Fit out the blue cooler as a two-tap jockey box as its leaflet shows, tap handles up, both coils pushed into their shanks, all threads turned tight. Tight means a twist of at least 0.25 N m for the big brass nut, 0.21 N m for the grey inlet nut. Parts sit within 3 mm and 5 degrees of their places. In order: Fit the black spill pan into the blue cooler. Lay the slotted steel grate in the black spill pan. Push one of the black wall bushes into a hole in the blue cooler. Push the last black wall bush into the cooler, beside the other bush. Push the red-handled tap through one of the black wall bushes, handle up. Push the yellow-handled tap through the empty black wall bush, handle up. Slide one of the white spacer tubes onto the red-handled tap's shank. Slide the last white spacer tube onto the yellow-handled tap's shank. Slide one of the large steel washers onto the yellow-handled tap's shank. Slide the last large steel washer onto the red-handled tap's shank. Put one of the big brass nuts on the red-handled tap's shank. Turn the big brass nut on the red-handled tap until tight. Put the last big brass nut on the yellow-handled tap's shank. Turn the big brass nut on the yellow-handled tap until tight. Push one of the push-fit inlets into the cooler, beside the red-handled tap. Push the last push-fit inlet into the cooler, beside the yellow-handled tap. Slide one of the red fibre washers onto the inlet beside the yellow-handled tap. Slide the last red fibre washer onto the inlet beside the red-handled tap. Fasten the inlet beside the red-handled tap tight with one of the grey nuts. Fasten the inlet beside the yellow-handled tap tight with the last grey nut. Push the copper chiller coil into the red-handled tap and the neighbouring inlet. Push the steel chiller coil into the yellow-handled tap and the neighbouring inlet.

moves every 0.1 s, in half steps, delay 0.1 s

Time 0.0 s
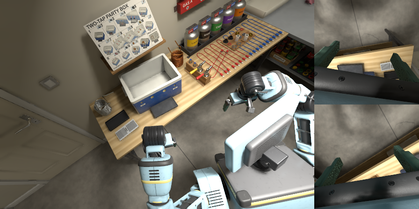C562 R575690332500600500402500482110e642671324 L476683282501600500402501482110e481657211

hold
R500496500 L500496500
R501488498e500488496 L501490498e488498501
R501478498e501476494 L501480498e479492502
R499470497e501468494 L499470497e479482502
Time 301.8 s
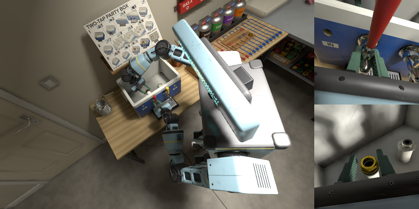C562 R444737402540591489581470550042e491658429 L462730377451535580585499552023e494726256

R491508496484498574500e598480593
R487508494482500578500e609498589
R485506493481504579500e610514577
R485502493484508574500e601520559
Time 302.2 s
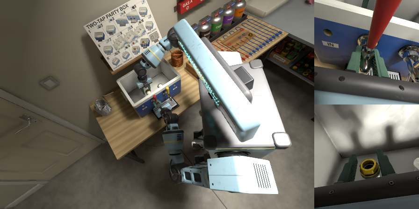C562 R442739401486597478583523550042e512657447 L462730376451535580585499552023e494727256

R488496492487508562460e577520538
R495500496492504536460
R498500499499502513465
R498502499
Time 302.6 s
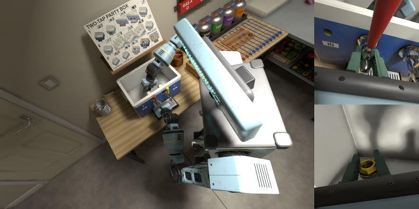C562 R441738400458587474574550545030e523659452 L462730376451535580585499553023e495726256

R500502500502500495500
R504504502513500475500
R506506505527500455500
R510506507537500442500
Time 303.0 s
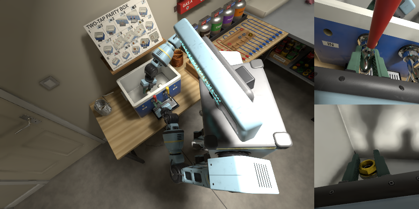C562 R442739401478597486582526551030e516657449 L462730377450535580585499553023e495726256

R512504508541502435500e389468425
R514500508542502431500e384476407
R514498508544502432500e391492397
R513494506539502439500e406508398
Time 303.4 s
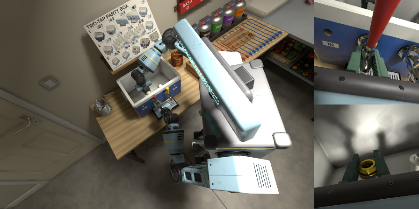C562 R445739403527595516581469550030e493653431 L462730376451535580585499553023e495727256

R510494502531500451500
R504496500518500471500
R501498498507502490512
hold
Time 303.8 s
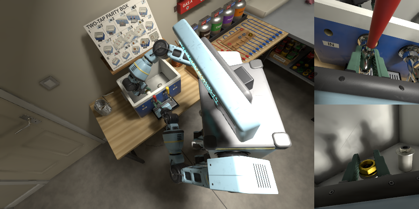C562 R446738403543587526574450545034e484655419 L462730376451535580585499553023e495726256

hold
hold
R500500500497500503500
R496504498486500522500e533502548
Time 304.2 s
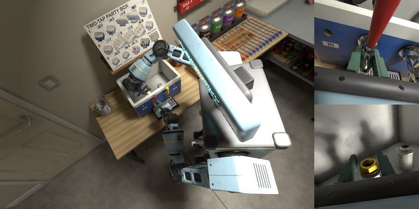C562 R446738403540588524575453546042e484655419 L462730376451535580585499552023e495726256

R491504496474500543500
R489504495464500559500
R485502493459500565500
R486502492458500569500
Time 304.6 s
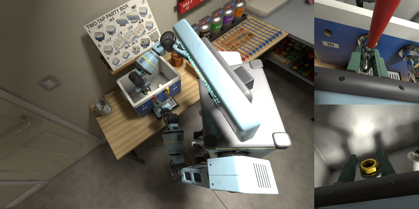C562 R443739401505600503585495552042e501655439 L462730376451535580585499552023e495726256

R486500492458500567500
R488496492461498561500
R490494493468498551460
R495496496482500529460
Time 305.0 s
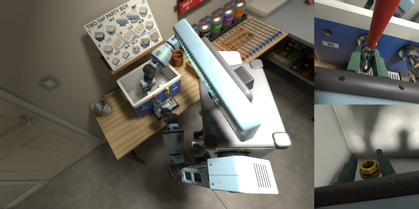C562 R441738400461589476576545546033e522661452 L462730376451535580585499552023e495726256

R499500497493500510467
hold
R500502500502500495500
R504504502513500475500
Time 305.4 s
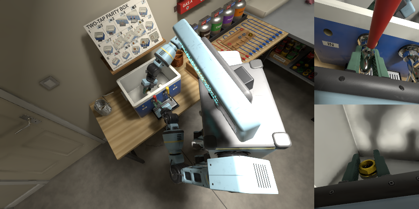C562 R441738400460588475576547546030e524662452 L462730376451535580585499552023e495726256

R507506503527500455500e425472466
R510506507536500441500e400466445
R514504508542502433500
R514500508544502432500
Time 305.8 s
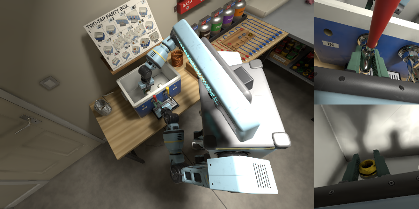C562 R443739401496600497585505552030e505656442 L462730376451535580585499553023e495727256

R513496506542502433500
R511494505539502439500
R510494502532502449500
R504496500518500471500
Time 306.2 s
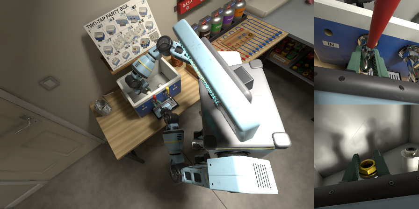C562 R446738403539589524576454547030e486657423 L462730376451535580585499553023e495727256

R501498498505500489512e486498478
hold
hold
hold
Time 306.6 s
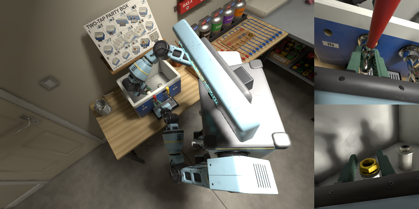C562 R446738403543586526573450546042e484657420 L462730376451535580585499552023e494727256

R500500500498502505500
R496504498487500525500
R493506497474500543500
R489504495465500557500
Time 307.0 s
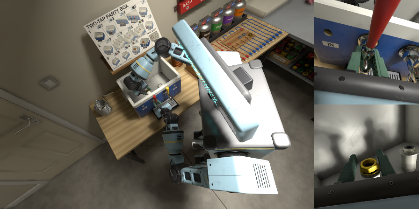C562 R445739402528594517581467549042e490655428 L462730376451535580585499552023e494727256

R485502493459500565500
R484502491458500569500e611512590
R486498492458500567500e613520576
R489494491461500561500e601526557
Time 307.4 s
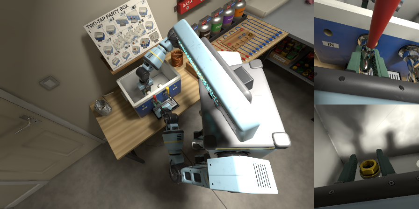C562 R442738400474595484582530549042e513658447 L462730376451535580585499552023e495726256

R490494493468500551460
R495500498482498529460
R498500499493498510460
hold
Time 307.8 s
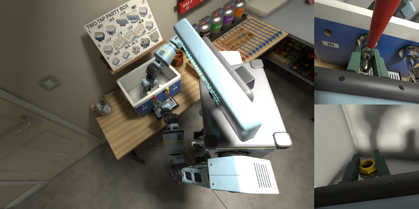C562 R441738400458587474574550545030e524661452 L462730376451535580585499553023e495726256

R500500500502500495500
R504502502515500476500
R506504505526500457500
R510506507536502441500
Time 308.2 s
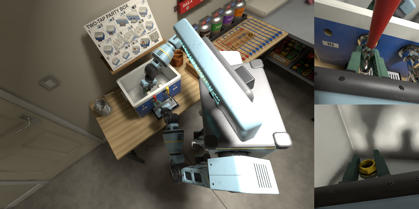C562 R442739400472595483580533550030e517659449 L462730377451535580585499553023e495726256

R512504508542502433500
R514500508542502431500e385478410
R512496508542502433500e390488399
R510494507539502439500e407504400
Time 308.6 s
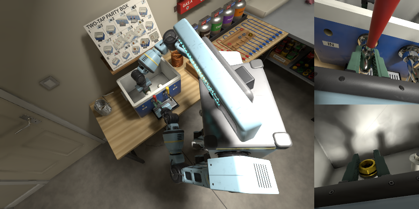C562 R445739402521597512582476551030e494655432 L462730376450535580585499553023e495727256

R509494504532502449500e428516412
R504494500518502471500
hold
hold
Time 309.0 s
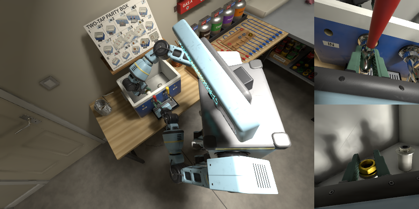C562 R446738403543586526574450545030e484657420 L462730376451535580585499553023e495727256

R499498497500500500512
hold
hold
hold
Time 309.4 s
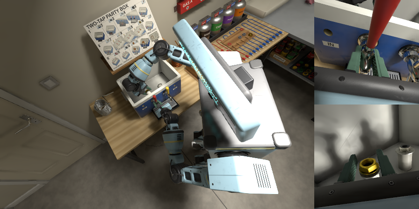C562 R446738402543587526574450546042e484657420 L462730376451535580585499552023e494726256

R500502500496502505500
R496504498486500522500
R492506498474500543500
R489506495464500559500
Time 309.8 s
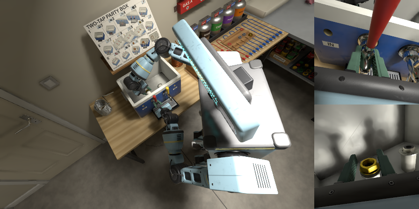C562 R445739402528594517581467549042e490655428 L462730376451535580585499552023e494726256

R488504492459500565500e601498597
R484500491458500569500e611510590
R484498491458500569500e614524578
R488496492461500561500e604530561
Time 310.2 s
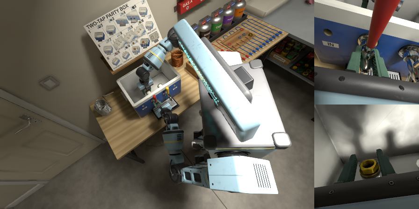C562 R442739400480597488583524550042e513658447 L462730376451535580585499552023e494727256

R490494493468498551460
R495498496482498529460
R498498499493500510460
hold
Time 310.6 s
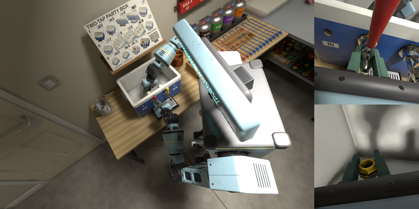C562 R441738399457587474574550545030e524661452 L462730376451535580585499552023e495727256

R500500500502500495500
R503502503515500476500
R506504505526502457500
R510504507536502441500
